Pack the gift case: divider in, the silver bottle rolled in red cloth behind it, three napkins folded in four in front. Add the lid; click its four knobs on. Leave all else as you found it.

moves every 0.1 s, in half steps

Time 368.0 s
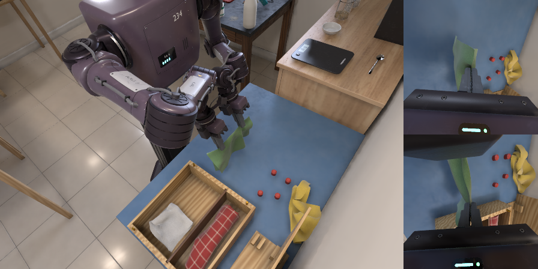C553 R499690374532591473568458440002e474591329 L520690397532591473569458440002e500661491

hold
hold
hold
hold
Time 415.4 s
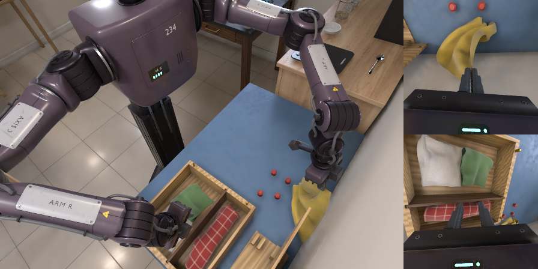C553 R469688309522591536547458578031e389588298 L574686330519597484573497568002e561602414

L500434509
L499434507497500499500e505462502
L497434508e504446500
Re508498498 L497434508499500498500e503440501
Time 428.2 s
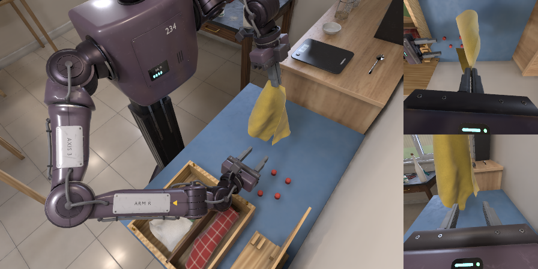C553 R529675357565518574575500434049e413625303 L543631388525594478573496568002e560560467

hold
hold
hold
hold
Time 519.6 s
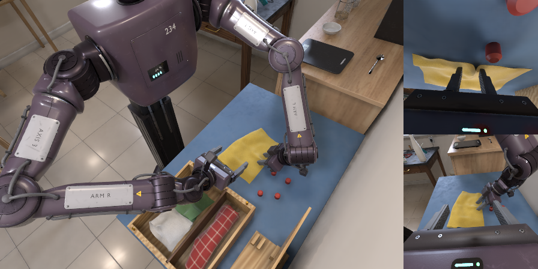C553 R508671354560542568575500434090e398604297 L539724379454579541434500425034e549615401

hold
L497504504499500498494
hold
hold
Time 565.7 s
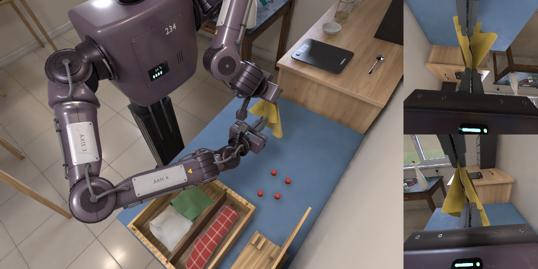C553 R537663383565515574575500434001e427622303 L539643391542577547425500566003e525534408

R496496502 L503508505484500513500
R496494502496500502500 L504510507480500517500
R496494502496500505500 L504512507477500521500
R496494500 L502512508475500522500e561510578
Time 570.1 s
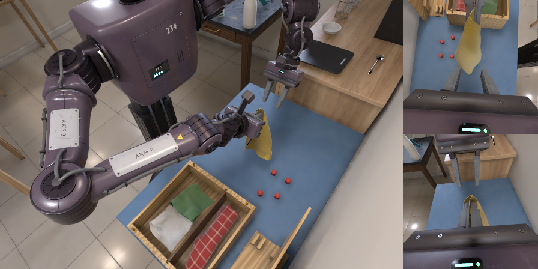C553 R529651378554558561575500433001e428597297 L543659395467586461425501566042e552591495

R478476484475498522500e525432505 L499514503478500518503e476520528
R477478487476498519500e527440508 L498514501479500520500e483504520
R479480486478500518500e526446511 L496516500481500519500
R479484486480500517500 L494516497482500516500
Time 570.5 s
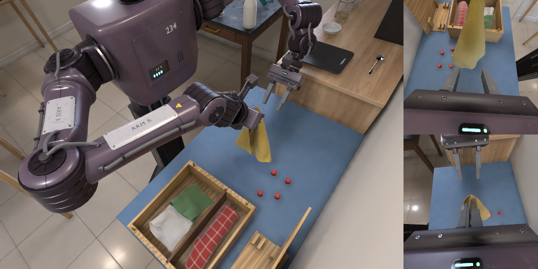C553 R526647375545574550575499434001e433583298 L543662395456574450425500566045e547594500

R479488486480500517500 L492516493481500515500
R480490488482500516500 L489520492481500515500
R478488489482500516500 L489520492483500516500
R478488489482500516500 L491518491483500516500
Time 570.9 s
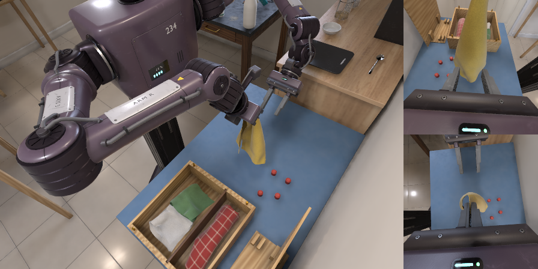C553 R521644371533587537575500434001e438574302 L541667393446559439425500566045e547595500

R480488488482500516500 L489518492482500514500
R480488488482500516500 L490518494482500514500
R478488489482500516500 L492518493483498516500
R479490491482500516500 L492518493483498516500
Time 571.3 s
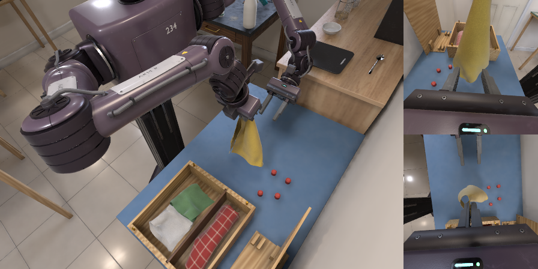C553 R517642369522595524575500434001e443566306 L540672391440543432425500566045e551594496

R484490490484500513500 L491514496486500512500
R487492493490500507500 L493508499492500506500e510504484
R492496497496500505500e507484510 L495504498495500503500e504508491
R493498499
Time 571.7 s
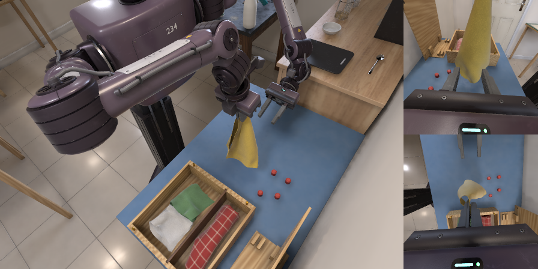C553 R515641367514598516575500434001e447561310 L539674391438534430425500566045e553594493

hold
hold
hold
L498498501
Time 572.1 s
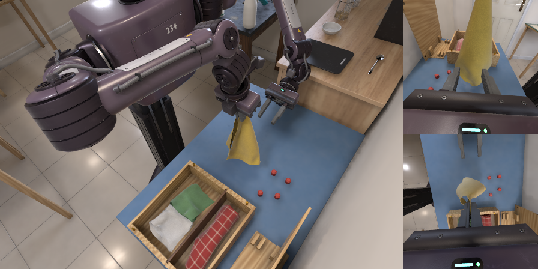C553 R515640367514598516575500434001e447560311 L539674391438534429425501566045e554594493

hold
hold
hold
hold
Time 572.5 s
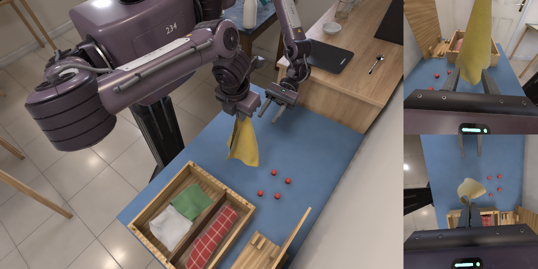C553 R515640367514598516575500434001e447560311 L539674391438534429425501566045e554594493

hold
hold
hold
hold
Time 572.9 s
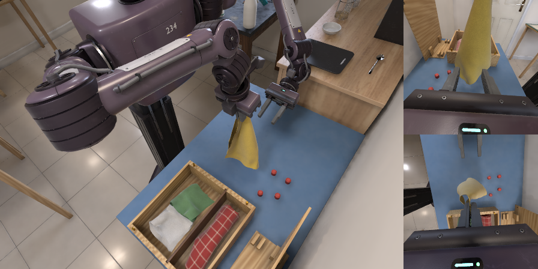C553 R515640367514598516575500434001e447560311 L539674391438534429425501566045e554594493

hold
hold
hold
hold
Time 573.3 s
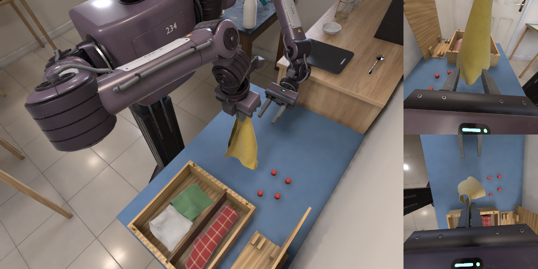C553 R515640367514598516575500434001e447560311 L539674391438534429425501566045e554594493

hold
hold
hold
hold
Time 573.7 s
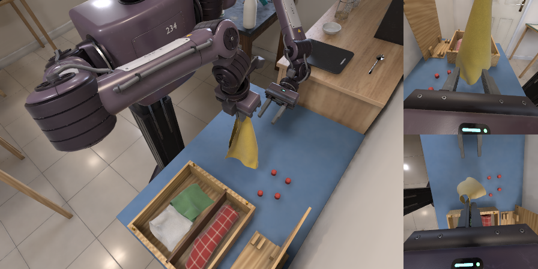C553 R515640367514598516575500434001e447560311 L539674391438534429425501566045e554594493

hold
hold
hold
hold
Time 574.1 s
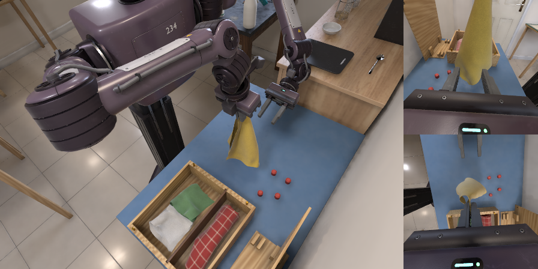C553 R515640367514598516575500434001e447560311 L539674391438534429425501566045e554594493

hold
hold
hold
hold
hold
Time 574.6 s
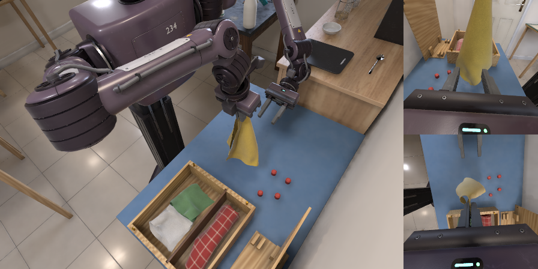C553 R515640367514598516575500434001e447560311 L539674391438534429425501566045e554594493

R498500501500494500500
R496500502500488500500
R496498500500480500500 L496496502
R496498500499472498500 L496494502498500501500
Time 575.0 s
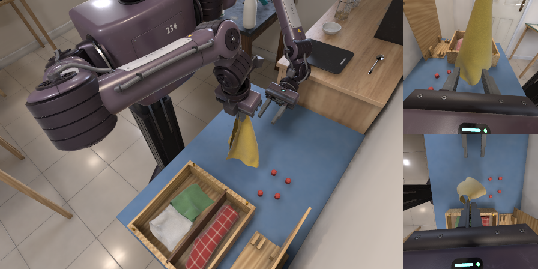C553 R515641367513598517581500441001e447560311 L539674391438534429425500566045e553594493

R496498502499468498500 L497492499
R496498502500468500500 L496494502499500503500
R498500501500466500500 L496494502
R498500501500466500500 L498494501498500501500
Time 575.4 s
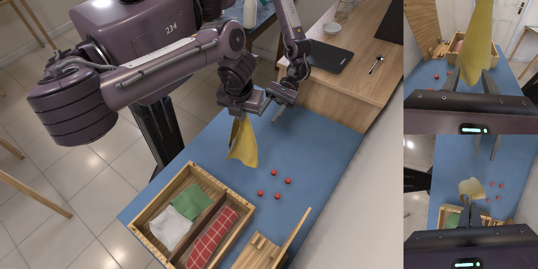C553 R515641367508598519593499463001e448559312 L539673391437532429425500566045e553594493

R496498500500466500500 L497492499
R496498500500466500500 L496494502
R496498500500466500500 L496494502498500501500
R496498500500468500500e510486515 L496494502
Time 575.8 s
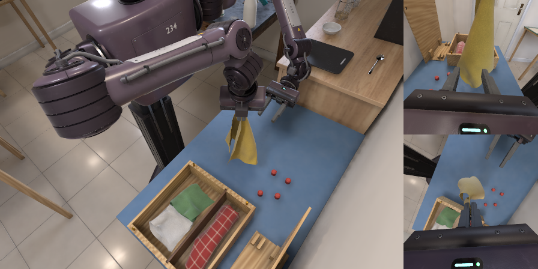C553 R515640367503598521599500489001e449558314 L539672391437531429425500566045e553594494

R497500499499468498500 L496494502498500501500
R497500499499466498500
R496498500500466500500 L498494501498500501500
R496498500500466500500 L498494501
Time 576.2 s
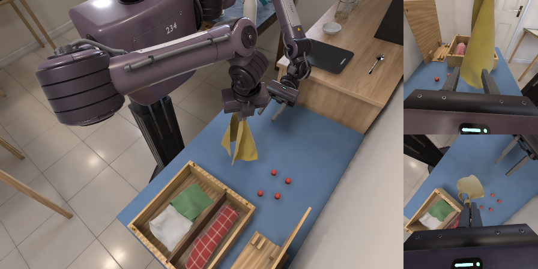C553 R515641367498598521599499511001e451555317 L539671391437530428425501566045e552594494

R497498499500466500500 L496494502
R498498501500466500500 L496492500498500501500
R496500500500466500500
R496500500500466500500 L497494499499500503500
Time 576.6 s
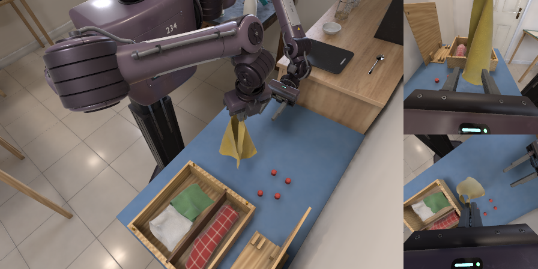C553 R515641367492598519592500540001e454552321 L539670391437528428425501566045e552594494

R496498500499468498500e510482524 L496494500
R496498500499468498500 L496494500498500501500
R496498502500466500500 L496494500
R496500502500466500500 L497494499
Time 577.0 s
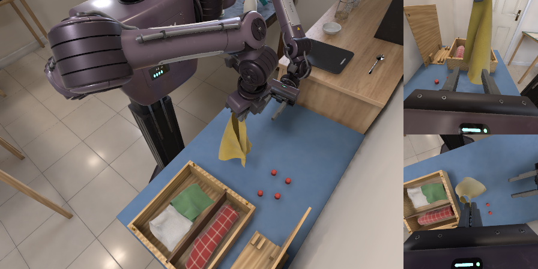C553 R515640367488598517580500560001e456549326 L539669391436527428425500566045e552594495

R497498499500466500500 L498494501498500501500
R497498499500466500500 L498494501
R496498500500466500500 L496494500498500501500
R496498500499466498500 L495492498
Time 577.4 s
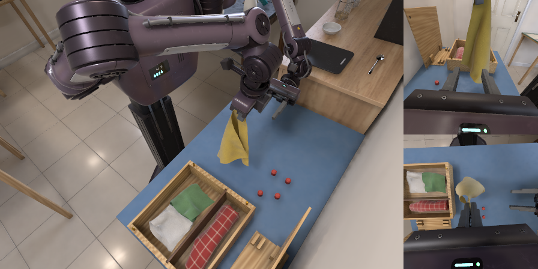C553 R515640367484598512559500581001e458546331 L539668391436525428425500566045e552594495

R496500500500468500500 L496494500498500501500
R496500500500468500500 L497494499
R497498499500466500500 L497494499498500501500
R497498499500466500500 L497494499
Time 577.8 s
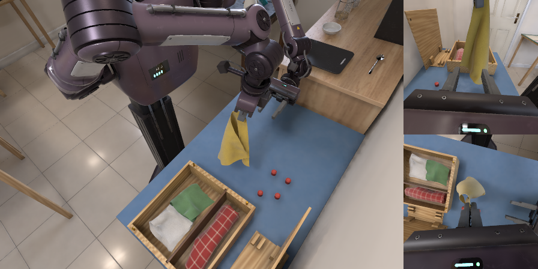C553 R515641367481598507536500593001e459543336 L539667391436524427425501566045e552594495

R497498499500466500500 L496494500499500503500
R496500500500466500500 L495494498
R496498500499466498500 L495494498498500501500
R496498500501466497500e501486529 L495494498
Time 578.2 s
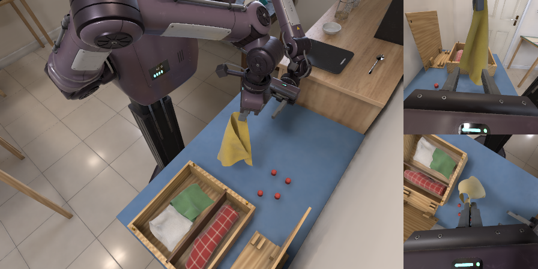C553 R515641367480598502510500599001e460541341 L538666391435522427425500566045e552594495

R496498500502466499500 L495494498498500501500
R496500500500468500500 L495492498
R496500502500468500500 L495494498498500501500
R496498500500466500500 L496494497496500502500
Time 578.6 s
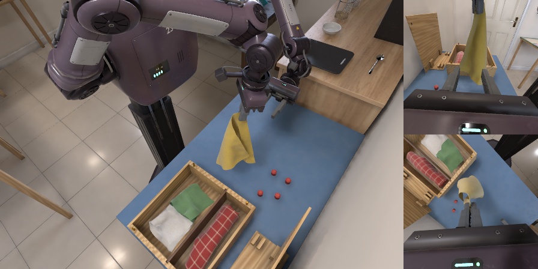C553 R515641367480598498488500599001e460538346 L538665390435521427425500566045e552594495

R497498499500466500500 L495494498
R497500499500466500500e505498518 L494494497498500501500
R496498500499466498500e506502508 L494494497
R496498500499466498500e508504503 L495494498499500503500
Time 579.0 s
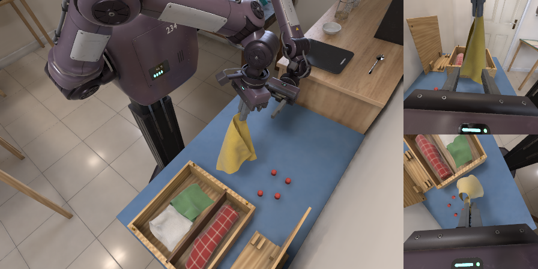C553 R515640367482598492459500591001e460536349 L537664390435519426425501566045e552594495

R497500499500468500500e509508500 L495494498
R498500501500470500500e509508500 L495494498498500501500
R498498501500478500500
R496498502500486500500e506506499 L497496499498500501500
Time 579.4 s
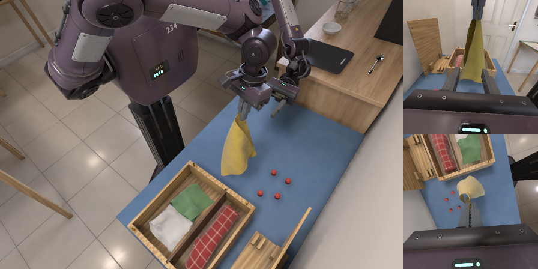C553 R515641367484598488440500580001e460537349 L537663389435518426425500566045e552594495

hold
hold
hold
hold
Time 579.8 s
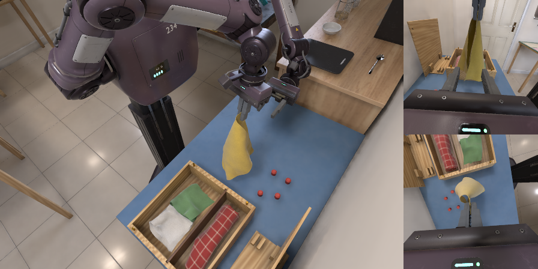C553 R515641367484598487438500578001e461538348 L537663389435517426425500566045e552594495

hold
hold
hold
hold
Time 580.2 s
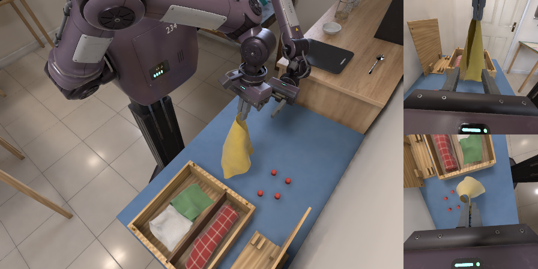C553 R515641367484598487438500578001e461538348 L537663389435517426425500566045e552594495

hold
hold
hold
hold
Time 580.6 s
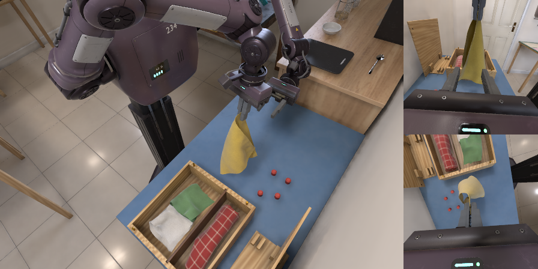C553 R515641367484598487438500578001e461538348 L537663389435517426425500566045e552594495

hold
hold
hold
hold
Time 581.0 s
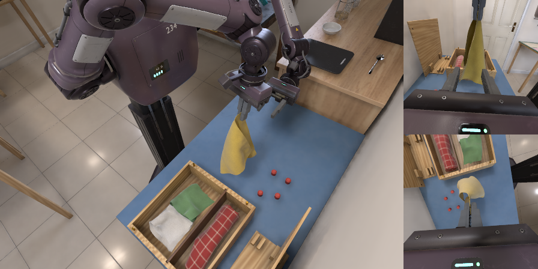C553 R515641367484598487438500578001e461538348 L537663389435517426425500566045e552594495

hold
hold
hold
hold
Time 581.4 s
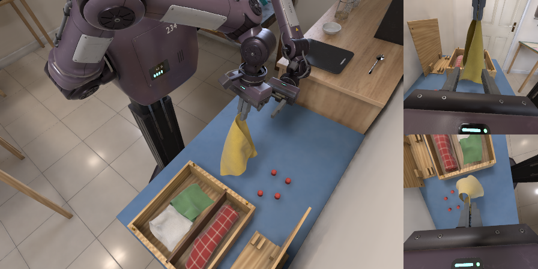C553 R515641367484598487438500578001e461538348 L537663389435517426425500566045e552594495

hold
hold
hold
hold
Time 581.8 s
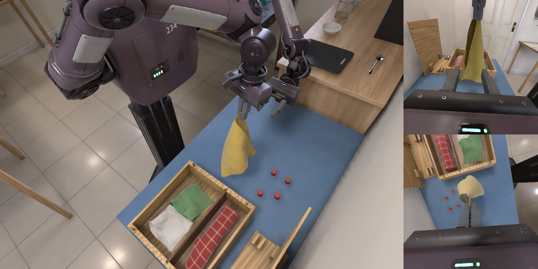C553 R515641367484598487438500578001e461538348 L537663389435517426425500566045e552594495

hold
hold
hold
hold
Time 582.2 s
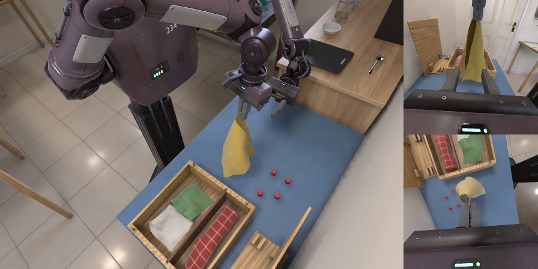C553 R515641367484598487438500578001e461538348 L537663389435517426425500566045e552594495

hold
hold
hold
hold
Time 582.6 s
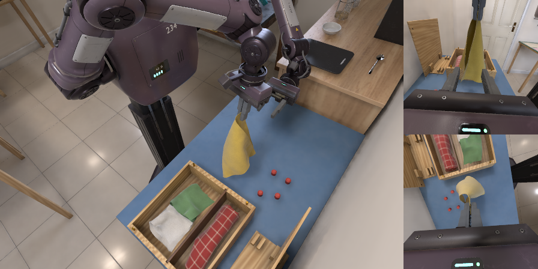C553 R515641367484598487438500578001e461538348 L537663389435517426425500566045e552594495

hold
hold
hold
hold
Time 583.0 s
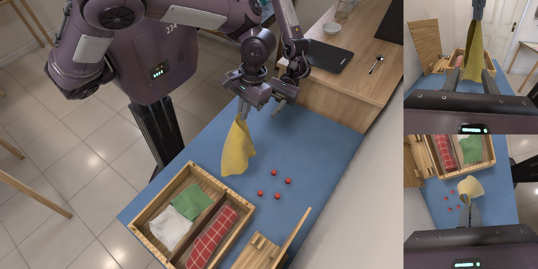C553 R515641367484598487438500578001e461538348 L537663389435517426425500566045e552594495

hold
hold
hold
hold
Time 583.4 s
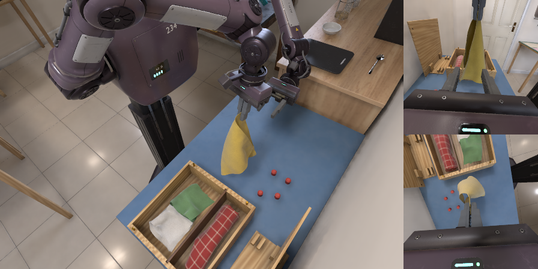C553 R515641367484598487438500578001e461538348 L537663389435517426425500566045e552594495

hold
L496498500500500500495
L488498490497500499500
L479498477494500497482
L464496458490500494500
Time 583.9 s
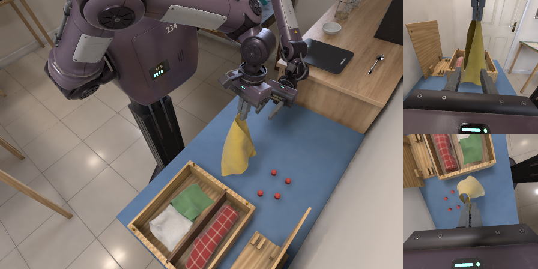C553 R515640368484598487438500578001e461538348 L535663387435516426425503566039e553594493

L454494443488500495481
L451498442491500496500
L455500449493498495500
L463502459
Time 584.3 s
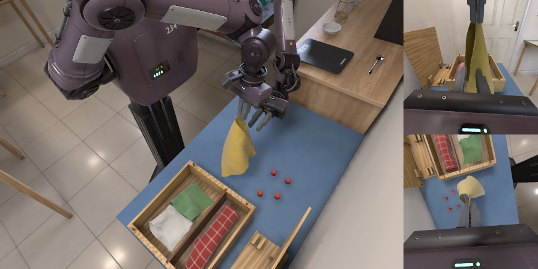C553 R515641367484598488438500578001e461538348 L525663373436513425425511566020e559598485

L468502465
L470502468
L471504470
L477504478
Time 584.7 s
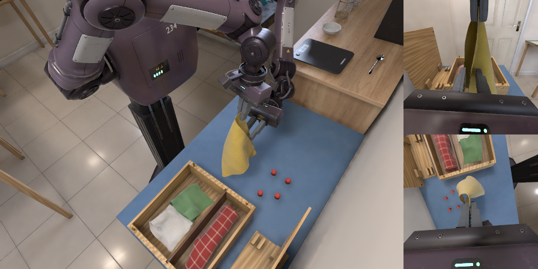C553 R515641367484598487438500578001e461538348 L519664366436513425425511566020e562601478

L485502488
L492498493
hold
hold
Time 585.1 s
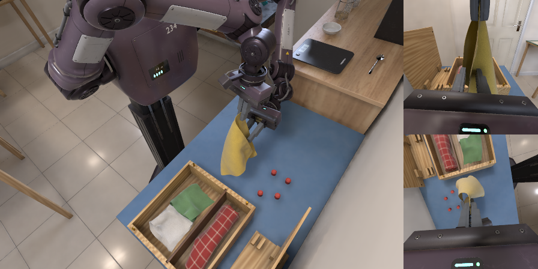C553 R515640367484598487438500578001e461538348 L517664365436513424425511565020e562601477

L496500502500500500480
hold
hold
L497498499
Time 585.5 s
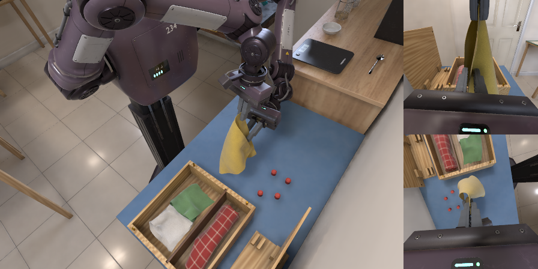C553 R515641367484598487438500578001e461538348 L517664365436513424425511565005e562601477

hold
hold
hold
hold
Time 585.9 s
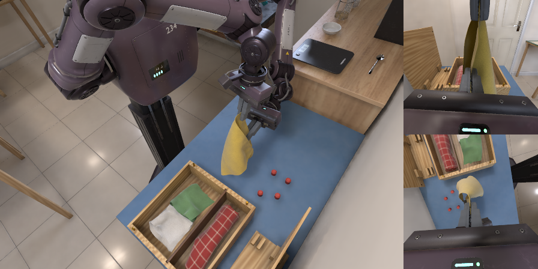C553 R515641367484598487438500578001e461538348 L517664365436513424425511565002e562601477

hold
hold
L497498499
hold
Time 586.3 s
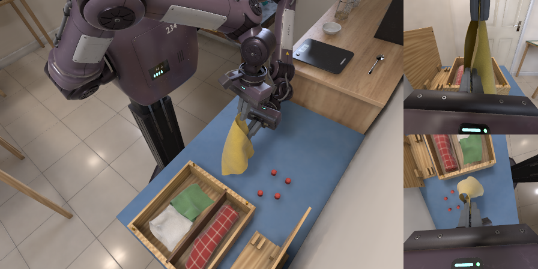C553 R515641367484598487438500578001e461538348 L517664365436513424425511565002e562601477

hold
hold
hold
hold
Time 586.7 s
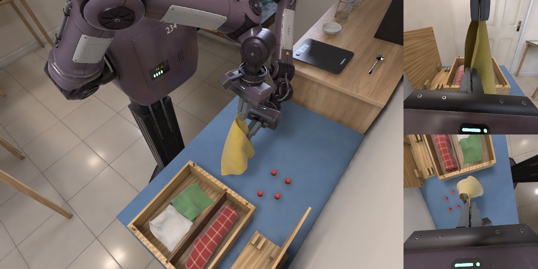C553 R515641367484598487438500578001e461538348 L518664365436513424425511565002e562601476

hold
hold
hold
hold
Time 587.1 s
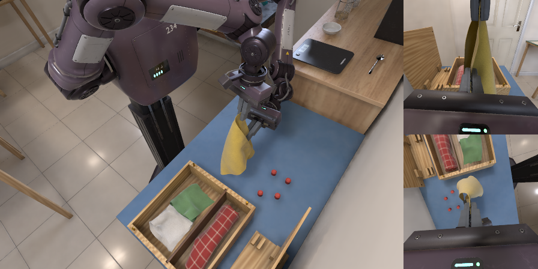C553 R515641367484598487438500578001e461538348 L518664365436513424425511565002e562601476

hold
hold
hold
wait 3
R496500500
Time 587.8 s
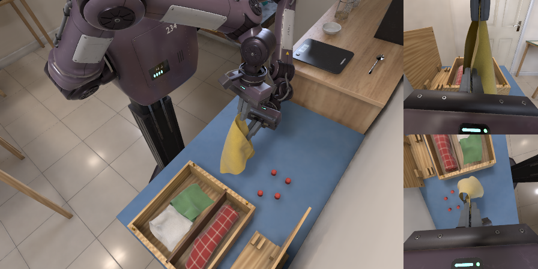C553 R515641367484598487438500578001e461538348 L518664365436513424425511565002e562601476

R491504505
R485508510
R477514517
R473518521
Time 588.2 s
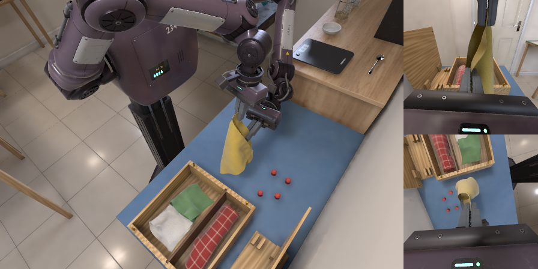C553 R512643370484598487438500578001e461538347 L518664365436513424425511565002e562601476

R476514519501500497500
R483510511
R489504506
hold
